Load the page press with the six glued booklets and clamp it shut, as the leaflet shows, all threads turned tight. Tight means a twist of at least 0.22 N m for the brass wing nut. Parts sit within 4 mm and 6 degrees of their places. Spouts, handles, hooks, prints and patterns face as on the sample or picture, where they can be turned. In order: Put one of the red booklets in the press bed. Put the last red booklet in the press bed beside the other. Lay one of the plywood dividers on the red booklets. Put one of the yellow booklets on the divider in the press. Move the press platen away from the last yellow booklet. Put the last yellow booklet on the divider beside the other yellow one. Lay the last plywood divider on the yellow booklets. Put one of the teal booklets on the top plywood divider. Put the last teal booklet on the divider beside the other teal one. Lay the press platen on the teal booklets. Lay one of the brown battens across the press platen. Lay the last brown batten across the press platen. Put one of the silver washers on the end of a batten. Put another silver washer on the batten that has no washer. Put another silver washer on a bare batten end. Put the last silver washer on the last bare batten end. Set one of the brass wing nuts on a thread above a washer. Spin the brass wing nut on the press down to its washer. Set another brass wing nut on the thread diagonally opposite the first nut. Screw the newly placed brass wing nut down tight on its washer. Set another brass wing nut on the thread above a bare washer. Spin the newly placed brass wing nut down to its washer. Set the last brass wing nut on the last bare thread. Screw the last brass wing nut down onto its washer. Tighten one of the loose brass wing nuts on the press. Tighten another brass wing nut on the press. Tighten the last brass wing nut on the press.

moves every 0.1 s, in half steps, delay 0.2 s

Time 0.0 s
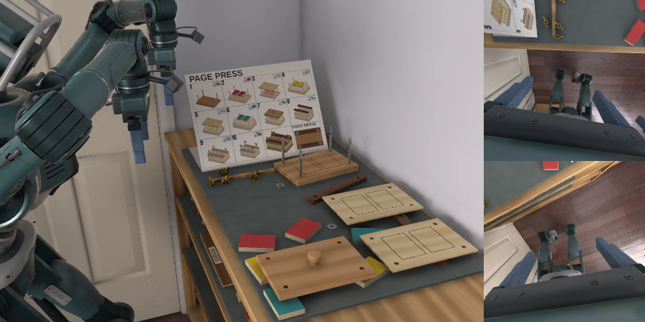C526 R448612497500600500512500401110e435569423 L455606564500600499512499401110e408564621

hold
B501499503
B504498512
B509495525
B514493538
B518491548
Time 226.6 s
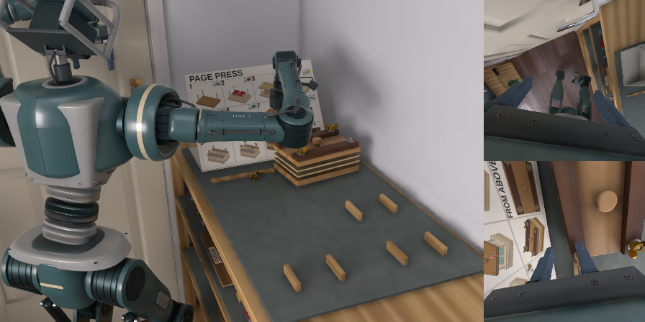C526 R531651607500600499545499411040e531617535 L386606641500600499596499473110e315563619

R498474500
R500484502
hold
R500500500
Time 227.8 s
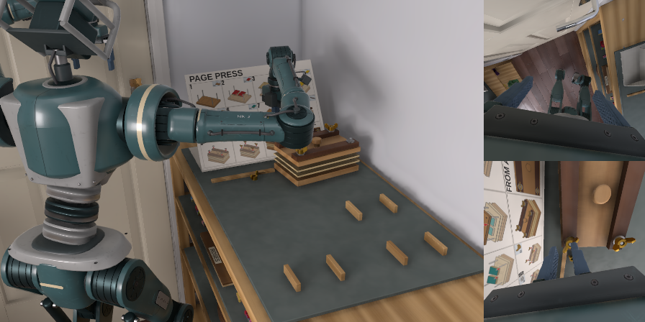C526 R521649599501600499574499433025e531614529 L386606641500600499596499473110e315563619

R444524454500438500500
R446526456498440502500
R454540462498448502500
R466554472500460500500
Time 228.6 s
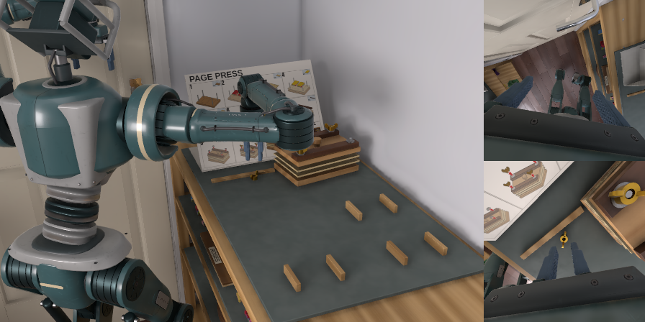C526 R506665586500600499599500487025e529609515 L386606641500600499596499473110e315563619

hold
R500500500
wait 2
R500514500
R500532500
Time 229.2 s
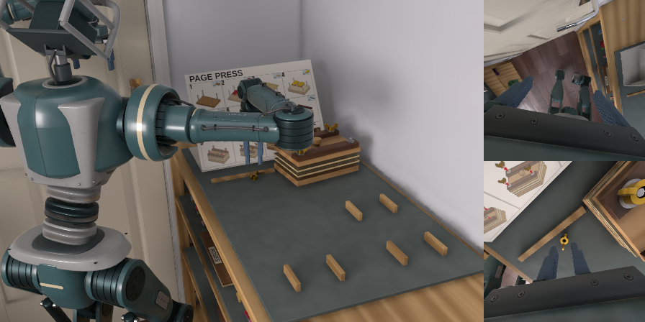C526 R506665586500600499599499488025e529609515 L386606641500600499596499473110e315563619

R500546500
R500548500
R500540498500500502500
R500526500
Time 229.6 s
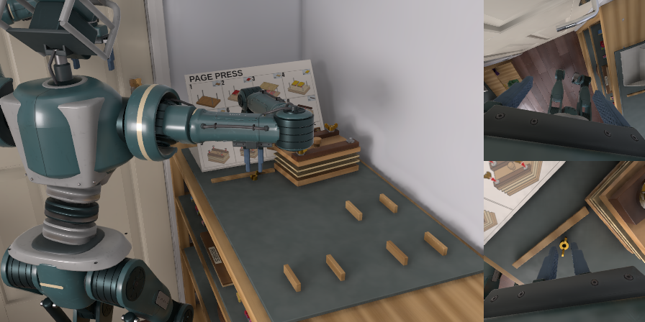C526 R506674586500600499599500488025e529610516 L386606641500600499596499473110e315563619

R500514500
R500504500
hold
R500498500500500500488
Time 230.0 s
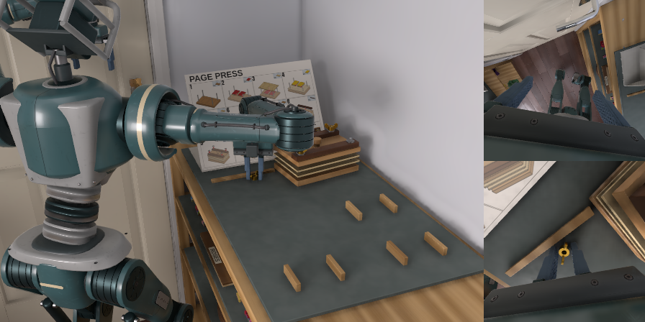C526 R506677586499600499599500488025e529611516 L386606641500600499596499473110e315563619

hold
R500500500
hold
hold
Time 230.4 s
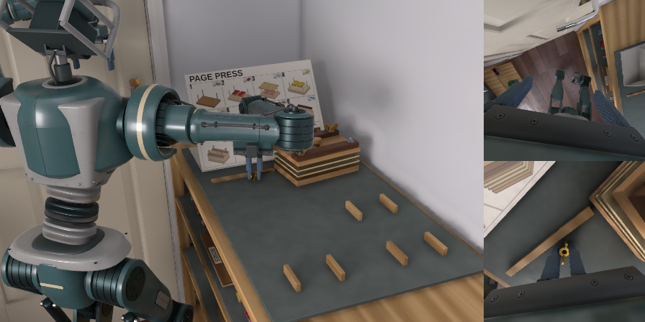C526 R506677586499600499599500488016e529611516 L386606641500600499596499473110e315563619

R500500500500500500495
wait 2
R500486500
R500468500
R500446500
R500430500
R500424500
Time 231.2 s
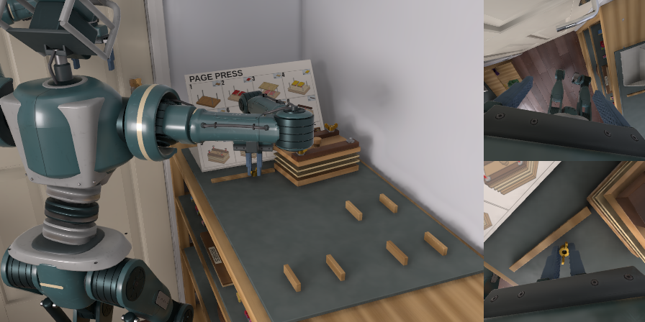C526 R506671586500600499599500488016e529610515 L386606641500600499596499473110e315563619

R500424500498502500500
R508426500498506500500
R518428502500508500500
R536434504500516500500
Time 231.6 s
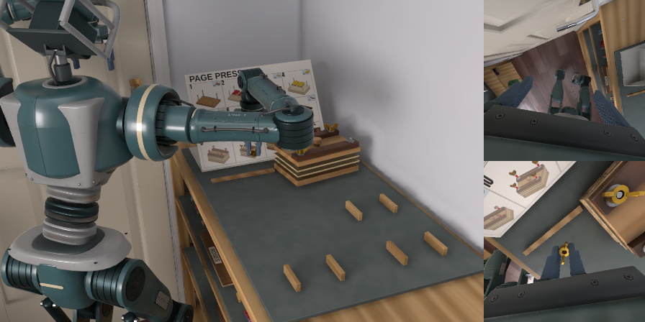C526 R507652586500600499599500485016e529609516 L386606641500600499596499473110e315563619

R556444508500526500500
R578464510500536500500
R594482512500542498500
R600492514500546498500
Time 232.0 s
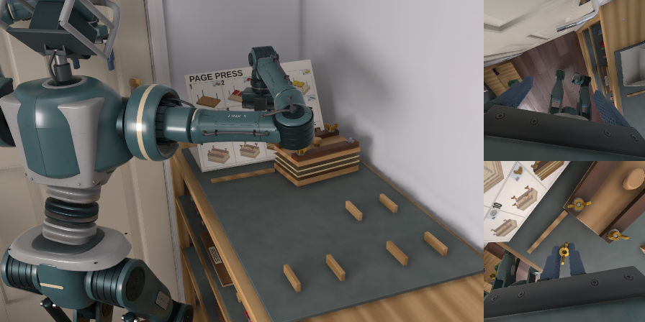C526 R518642588499600499595500468016e530609517 L386606641500600499596499473110e315563619

R602498514500548498500
R602502514500546498500
R602502512500546498500e504506530
R602502514500548498500e504506536 Le498494500
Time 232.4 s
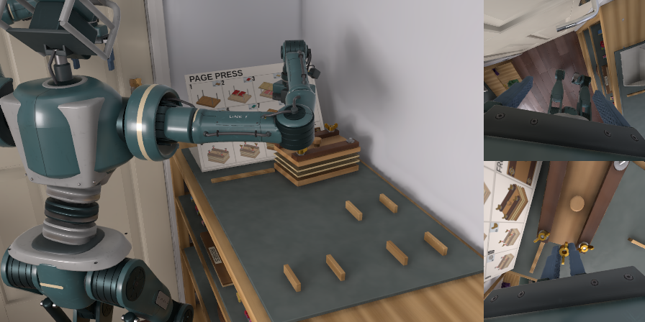C526 R540641591499600499578500437016e530611521 L386606641500600499596499473110e315563619

R604502514500548498500e506508546
R604502514500546498500
R600504514500544496500
R582516510500538496500
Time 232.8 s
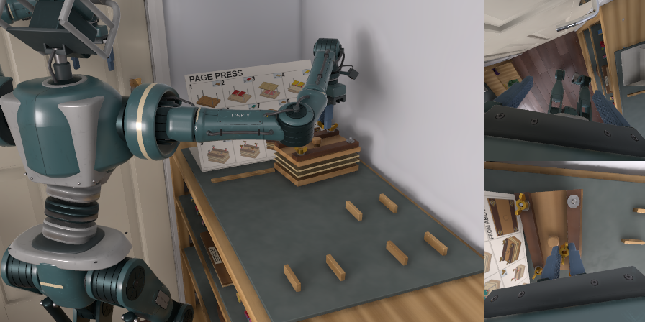C526 R562641594499600499551500414016e531613532 L386606641500600499596499473110e315563619

R562526508500530498500
R538530506500518498500
R516530504
R504520500
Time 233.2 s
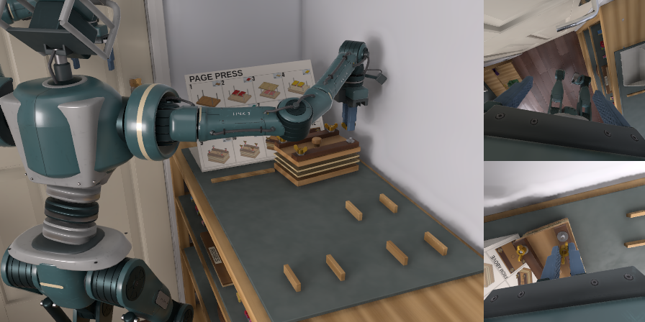C526 R576646596499600499531499405016e531614541 L386606641500600499596499473110e315563619

R502508500
hold
hold
hold
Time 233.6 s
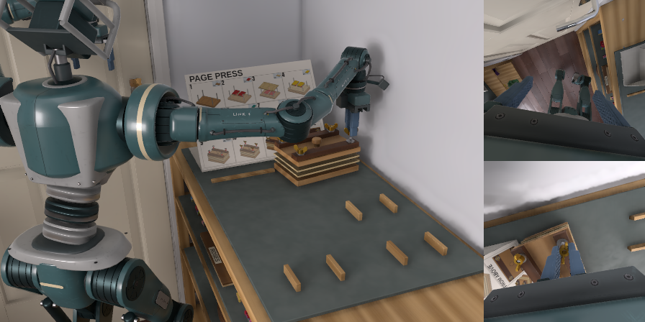C526 R576648596500600499531499405016e531615541 L386606641500600499596499473110e315563619

hold
R500502500
R500506502
R500508502500498500500
R500510502
R500510502
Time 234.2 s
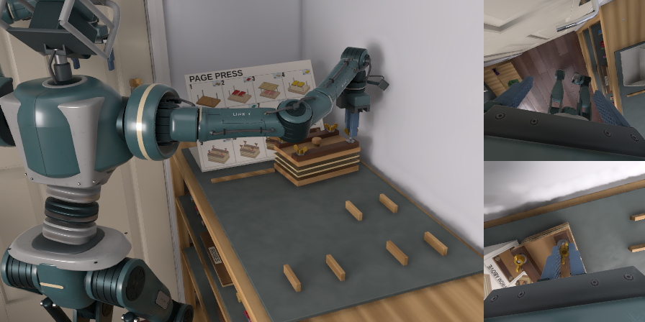C526 R576649596500600499531499405016e531615541 L386606641500600499596499473110e315563619

R500510502
R500510500
R500508500
hold
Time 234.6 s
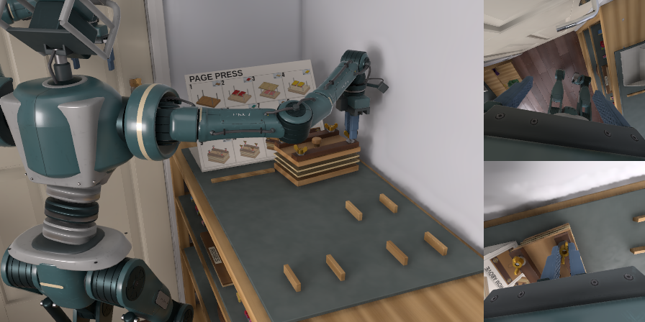C526 R576651597500600499532499405016e531616540 L386606641500600499596499473110e315563619

hold
hold
R500498498500500500524
R502496496
R502494492498500500500
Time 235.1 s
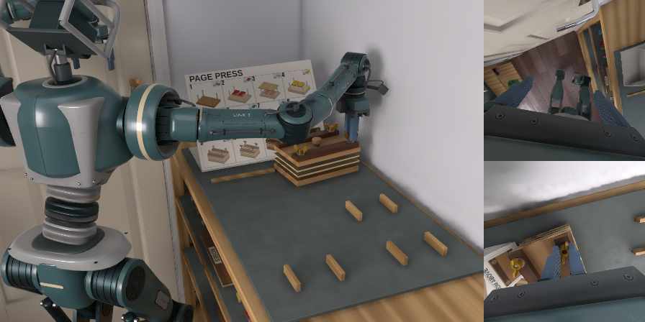C526 R576652596500600499532499405018e531616540 L386606641500600499596500473110e315563619

R506494492
R520498496
R532500500
R534500492
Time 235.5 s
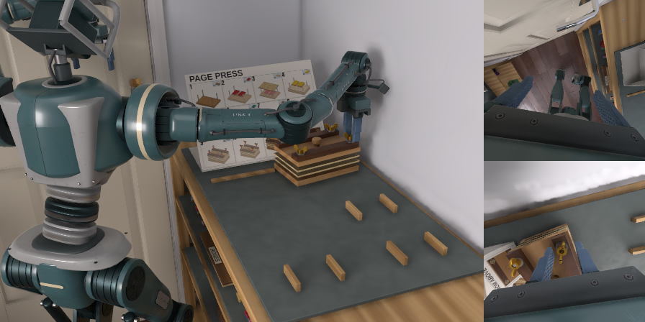C526 R578651595500600498532498405040e531615541 L386606641500600499596499473110e315563619

R528500480
R514500470
R500500466
R484500466500500498500
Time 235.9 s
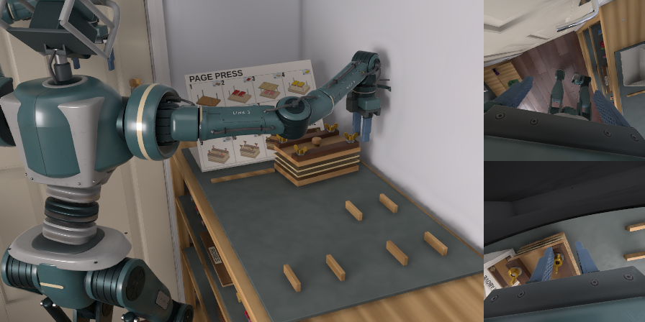C526 R584651592500600498532498405041e530614543 L386606641500600499596499473110e315563619

R472500470
R462500480
R456498494
R458498510
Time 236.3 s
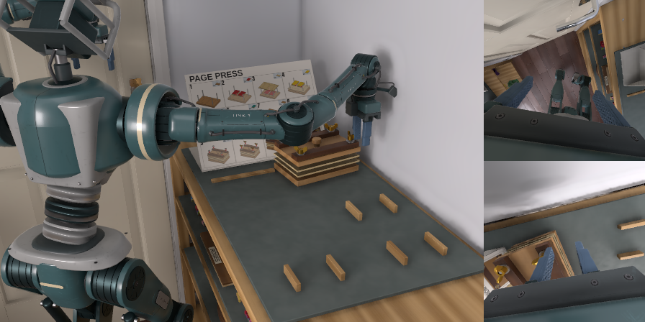C526 R579651586501600498532498405040e531615531 L386606641500600499596500473110e315563619

R468500520
R484502530
R498502536
R514502536
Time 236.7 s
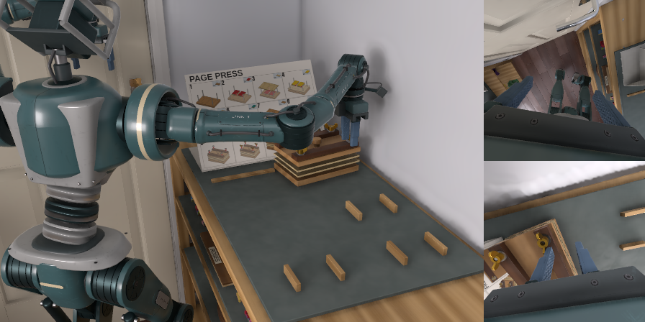C526 R573651589501600498532498405040e531615530 L386606641500600499596500473110e315563619

R528502530e500500552
R538500520e498492548
R544500508
R540502492
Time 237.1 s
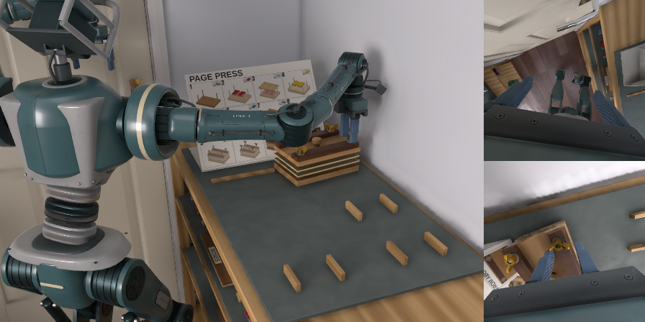C526 R577651595500600498532498405040e531615540 L386606641500600499596499473110e315563618

R530502478
R518500468
R506500464
R488500464
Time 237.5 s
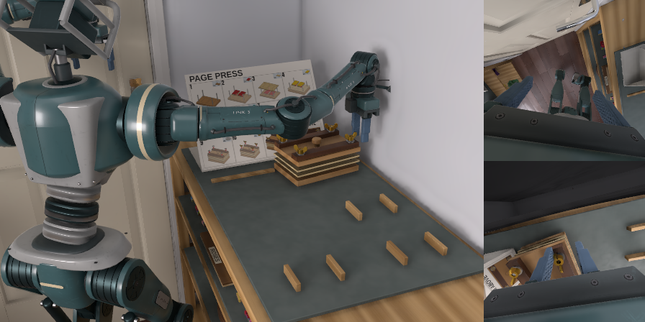C526 R584651592500600499532499405041e531614542 L386606641500600499596499473110e315563619

R474500470
R462498480
R456498492
R458500506
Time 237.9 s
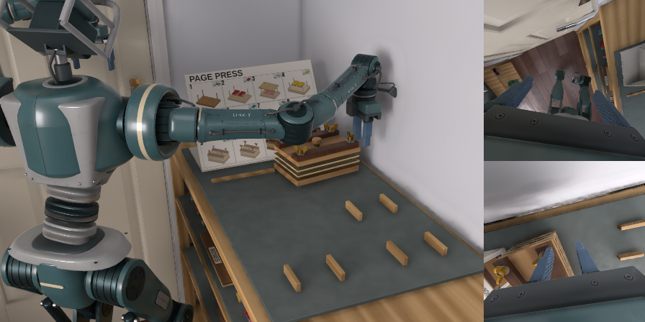C526 R581652586501600498532498405040e531614531 L386606641500600499596500473110e315563619

R468500518
R482500530
R494502536
R510502536
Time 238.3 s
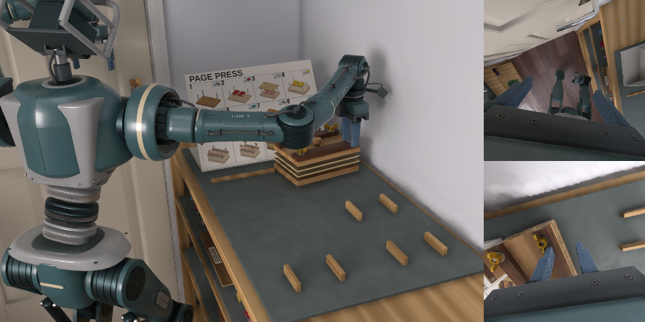C526 R573652589501600498531498405040e531614529 L386606641500600499596500473110e315563619

R526500532
R536500522
R542502512
R540502494
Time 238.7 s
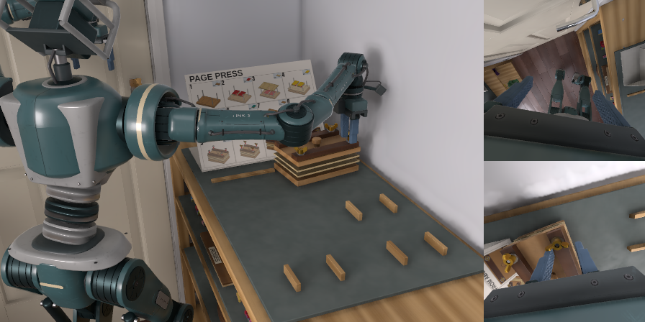C526 R576652595500600498532498405040e531615540 L386606641500600499596499473110e315563619

R534500482500500500500
R522500470
R506500466
R490500464
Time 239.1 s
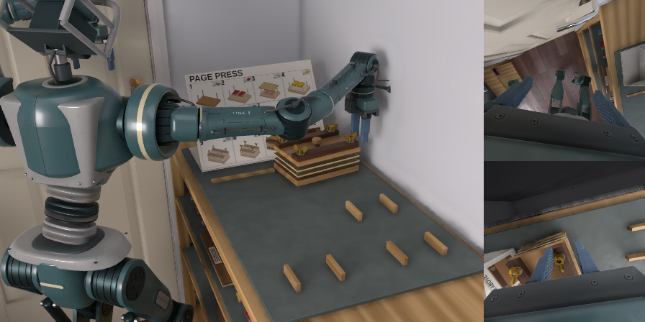C526 R584652593500600499532499405041e530614543 L386606641500600499596499473110e315563619

R476500468
R464500476
R458500488
R458500504
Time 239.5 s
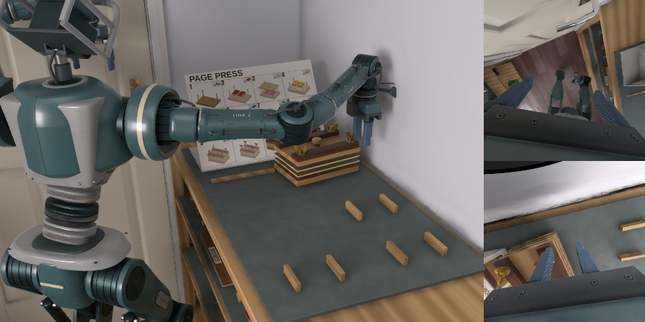C526 R580652586500600498532498405040e531615532 L386606641500600499596500473110e315563619

R464500514
R478500512
hold
hold
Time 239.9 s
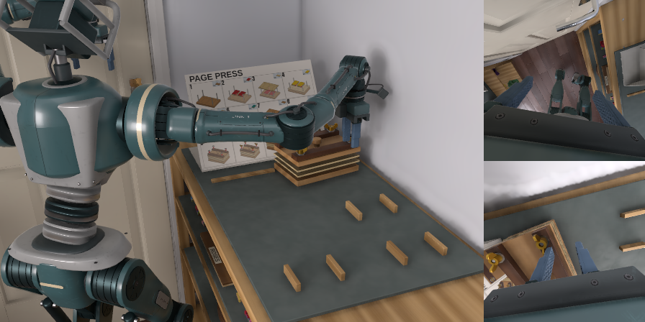C526 R573652587500600498532498405040e531614528 L386606641500600499596499473110e315563619

hold
hold
R498500518
R500500532
R510500536
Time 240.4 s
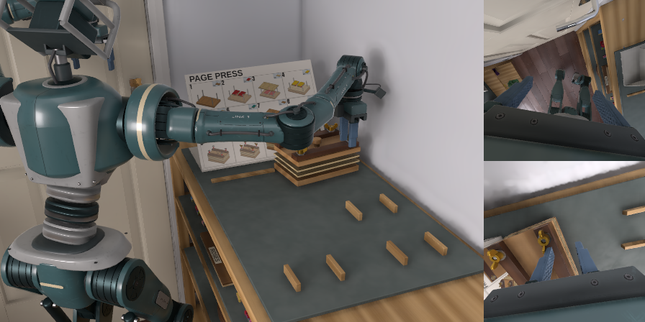C526 R572652588500600498532498405040e531615529 L386606641500600499596500473110e315563619

R522500532
R536500524
R544502514
R542502498
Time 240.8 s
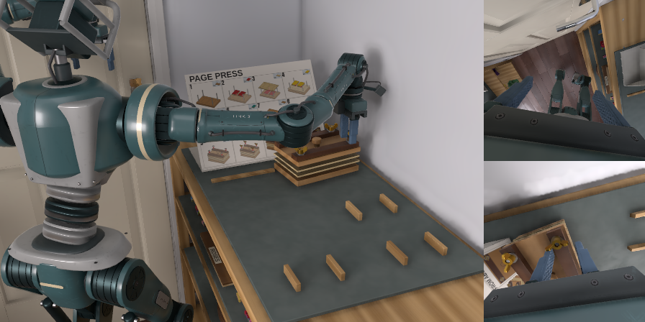C526 R577652595500600498532498405040e531616540 L386606641500600499596499473110e315563619

R534500482
R522500470
R510500466
R494500464
